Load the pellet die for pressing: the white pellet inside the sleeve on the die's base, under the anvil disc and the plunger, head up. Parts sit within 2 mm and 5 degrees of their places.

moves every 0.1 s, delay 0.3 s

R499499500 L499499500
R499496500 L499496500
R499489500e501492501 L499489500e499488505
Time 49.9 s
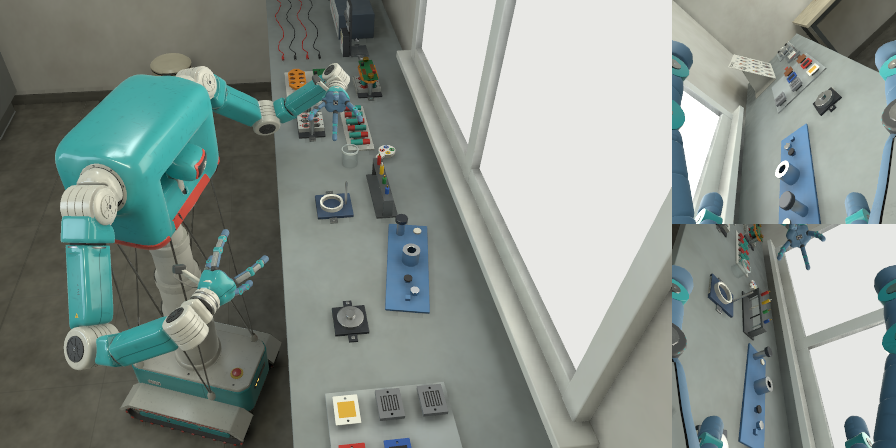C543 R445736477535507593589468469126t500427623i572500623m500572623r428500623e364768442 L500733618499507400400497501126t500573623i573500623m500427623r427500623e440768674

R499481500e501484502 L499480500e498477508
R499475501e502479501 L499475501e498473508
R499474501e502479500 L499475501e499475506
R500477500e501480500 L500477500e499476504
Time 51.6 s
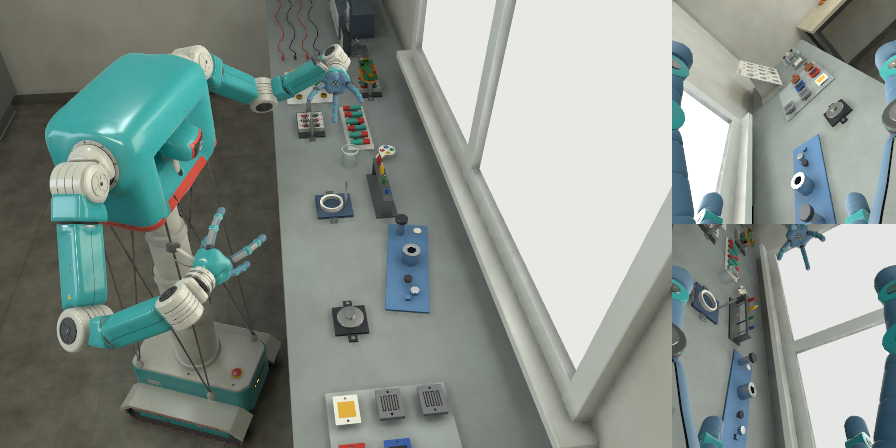C543 R444720477536507593589468468126t500427623i572500623m500572623r428500623e364753443 L501717618499508400400497501126t500573623i573500623m500427623r427500623e439749678

B485497428
L500499499 B485496423
L500499500 B485494422
R499499500 B487493425
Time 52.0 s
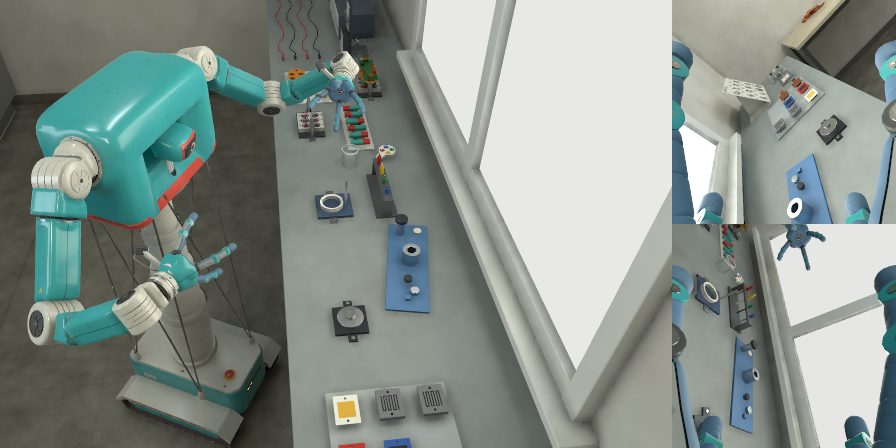C543 R427720471547507588584468457126t500427623i572500623m500572623r428500623e344753448 L501717603486507401401497514126t500573623i573500623m500427623r427500623e448749671

B489492431
R500499500 B493490444
L500499501 B496489463
R502499500 B500488478
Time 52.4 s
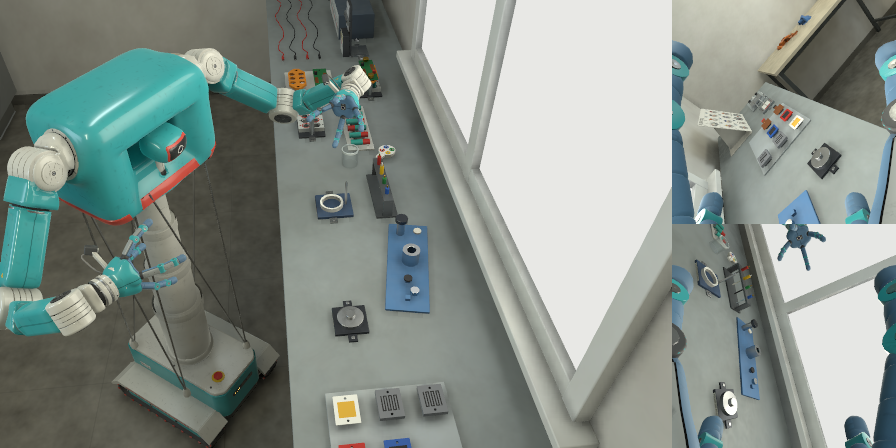C543 R404720466562507578576468443126t500427623i572500623m500572623r428500623e318753458 L500717583469507405405497531126t500573623i573500623m500427623r427500623e459749660

B503487480
B505487476
B507486468
B510485458
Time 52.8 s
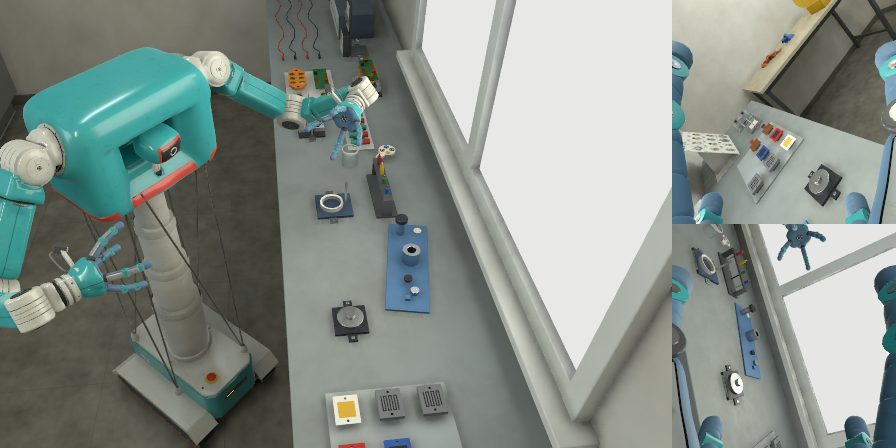C543 R391720464570507571569468435126t500427623i572500623m500572623r428500623e305753465 L499717570459507409409497541126t500573623i573500623m500427623r427500623e467749651

B512484452
B513483450
R500499500 B513481447
L500499500 B514480447
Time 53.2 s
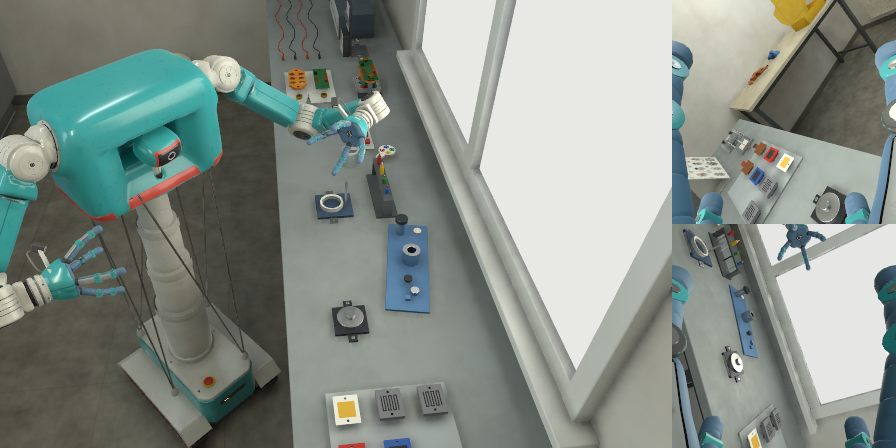C543 R379720460579507561560468427126t500427623i572500623m500572623r428500623e293753472 L500717551447507415415497553126t500573623i573500623m500427623r427500623e479749634

B514478448
B513476450
B511475456
B509472466
